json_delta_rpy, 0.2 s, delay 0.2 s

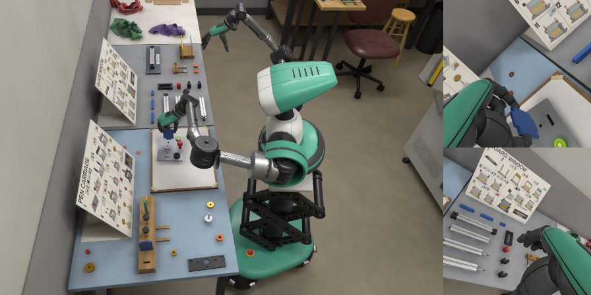R 404 -460 328, 0 1 -100, 100 0 0, 96, tips 15 -12 123, 21 106 124, 4 106 125, -13 107 122, -28 104 102. L 567 -78 96, -2 0 -100, -99 -13 2, 27, tips 15 -18 124, 15 -75 125, 6 -45 63, -10 -42 56, -22 -41 51. Base. Camera 242 1089 1286, 4 -68 -73, -99 -12 6

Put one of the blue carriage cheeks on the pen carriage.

{"left": {"position": {"x": 1.2, "y": -3.7, "z": -1.4}, "rotation": {"roll": -0.4, "pitch": -0.4, "yaw": 0.1}, "grip": 0.12}}
